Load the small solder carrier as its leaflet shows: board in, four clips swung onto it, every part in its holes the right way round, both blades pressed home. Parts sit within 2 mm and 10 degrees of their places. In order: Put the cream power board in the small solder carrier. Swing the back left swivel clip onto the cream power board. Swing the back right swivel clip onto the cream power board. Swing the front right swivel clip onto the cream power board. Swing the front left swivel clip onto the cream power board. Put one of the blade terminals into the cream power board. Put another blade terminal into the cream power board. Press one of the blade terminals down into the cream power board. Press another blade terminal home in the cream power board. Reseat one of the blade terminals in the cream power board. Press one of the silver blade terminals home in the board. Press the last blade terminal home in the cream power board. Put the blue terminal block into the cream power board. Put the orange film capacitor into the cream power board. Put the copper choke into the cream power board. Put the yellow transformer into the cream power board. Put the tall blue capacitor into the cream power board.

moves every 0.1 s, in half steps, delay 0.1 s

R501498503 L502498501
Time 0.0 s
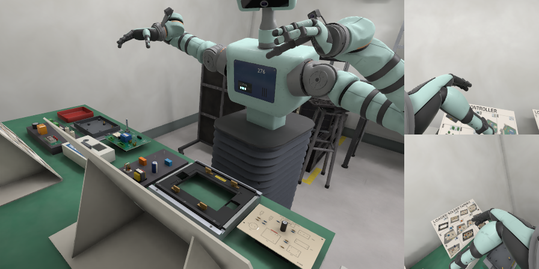C526 R444525472488542410401499512080t513490603i518589604m503590605e463523580 L534509371408539497516543589081t513510603i518411604m503411605e636547378

B498501506
R502496501 B494504520
L505496503 B491507534
B489508538
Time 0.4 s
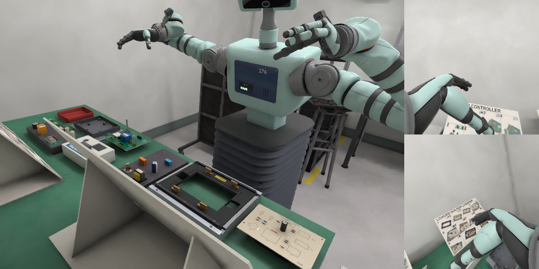C526 R448525465494542409400500507080t513490603i518589604m503590605e461523574 L544509369408539492511543590081t513510603i518411604m503411605e646547382

B491506529
B496503513
hold
hold
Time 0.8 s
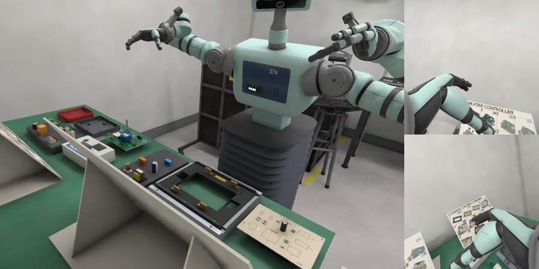C526 R455524459498542409400499501080t513490603i518589604m503590605e461522568 L556509368409539487506543590081t513510603i518411604m503411605e655547387

hold
hold
hold
R505496503
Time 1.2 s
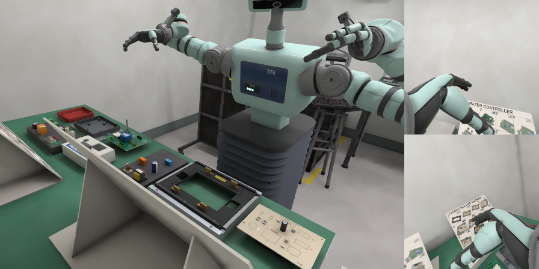C526 R454525459498542409400499501080t513490603i518589604m503590605e460523568 L555509368409539487506543590081t513510603i518411604m503411605e655547387

hold
hold
hold
hold
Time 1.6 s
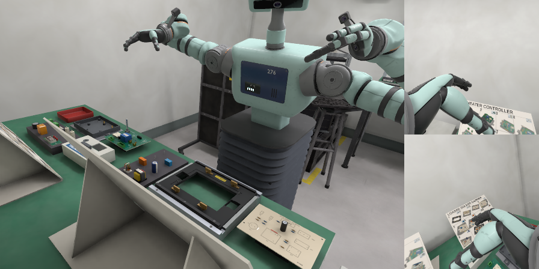C526 R454525459499542409400499501080t513490603i518589604m503590605e461523568 L554509368409539487506543590081t513510603i518411604m503411605e655547387

Ri499500500m500493500
Ri497500500m500474495
Ri496500500m501456478
Ri496500500m502458461
Rm501476464
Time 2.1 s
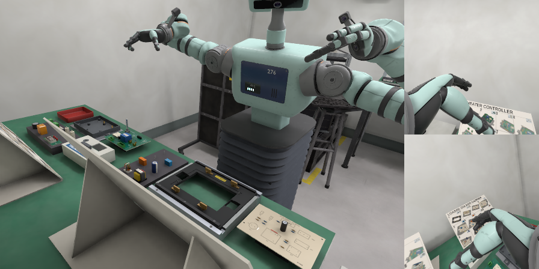C526 R454525459498542409400499501068t513490603i515589604m504552592e460523568 L555509368409539487506543590081t513510603i518411604m503411605e655547387

Rm500492483
Rm500498494
Rm500499497
hold
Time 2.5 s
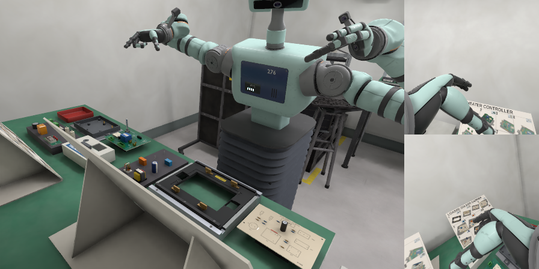C526 R454525459498542409400499501061t513489603i513589604m505537565e460523568 L555509368409539487506543590081t513510603i518411604m503411605e655547387

R502500501499500497500
R503504502501498494500
R506510501502496488500
R510518499500494479500
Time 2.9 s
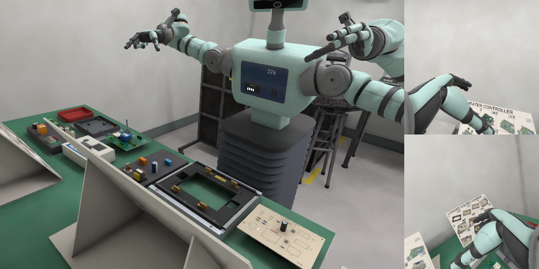C526 R454526459501542409400503500060t513489603i513589604m505536562e460523569 L555509368409539487506543590081t513510603i518411604m503411605e655547387

R513522498501492473500
R517526498501490466500
R524528495500488459500e494522499
R531526494499486453500
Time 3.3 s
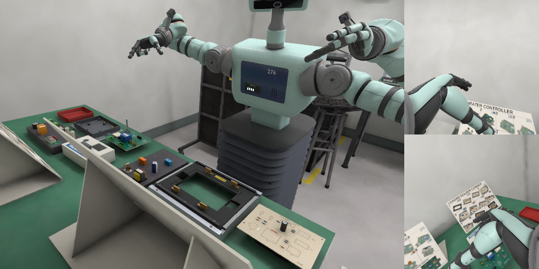C526 R458532458517540410404526494060t513489603i513589604m505536562e460527569 L555509368409539487506543590081t513510603i518411604m503411605e655547387

R536522493495484447500
R543516492493484439500
R549508491493482432500
R550496489488482427500e494532494
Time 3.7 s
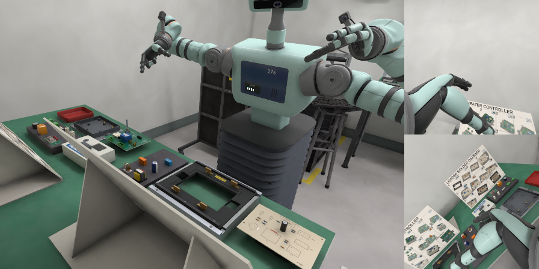C526 R468536455541523412425564481060t513489603i513589604m505536562e458534568 L555509368409539487506543590081t513510603i518411604m503411605e655547387

R548482488485482420500e492536493
R545466489483482415500e490542485
R536454488482484410500e489544482
R523444488482486405500e489544478
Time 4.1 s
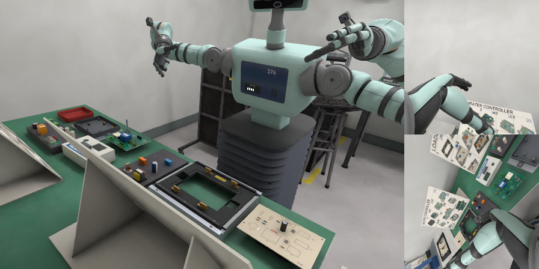C526 R478530452554481418479591465060t513489603i513589604m505536562e456542566 L555509368409539487506543590081t513510603i518411604m503411605e655547387

R506438485483488399500e489546475
R487436481485490395500e488546468
R471444479491492394500e488548464
R455456475496492392500e489548462
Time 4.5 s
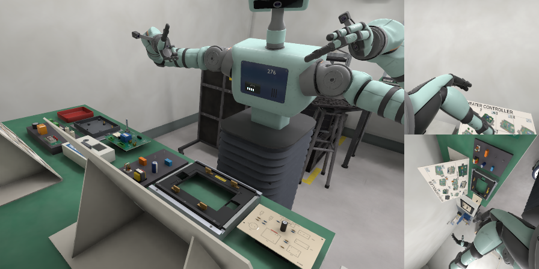C526 R477515448526437427551574455060t513489603i513589604m505536562e454551559 L555509368409539487506543590081t513510603i518411604m503411605e655547387

R443472466501494393500e490544456
R438492456508494392500e491542454
R441514446516492394500e492536449
R452536439526490397500e493536448
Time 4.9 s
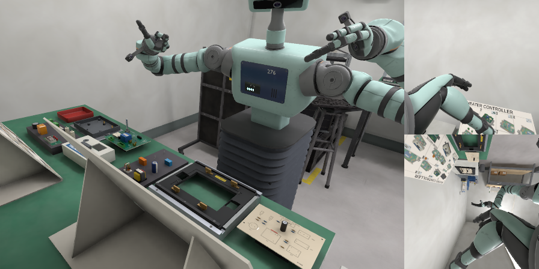C526 R462512439475439425591512460060t513489603i513589604m505536562e451559550 L555509368409539487506543590081t513510603i518411604m503411605e655547387

R467556433533486401500e494532446
R485570429539484407500e496526445
R506586428546482414500e496522445
R525600431556482424500e496516445
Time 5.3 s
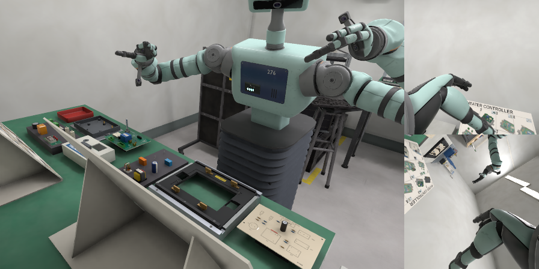C526 R455527423456488411582454465060t513489603i513589604m505536562e450566537 L555509368409539487506543590081t513510603i518411604m503411605e655547387

R541614443567482439500e497510448
R551618462572482458500e498502455
R546608487572486478500e497498464
R535592508565488495500e496494470
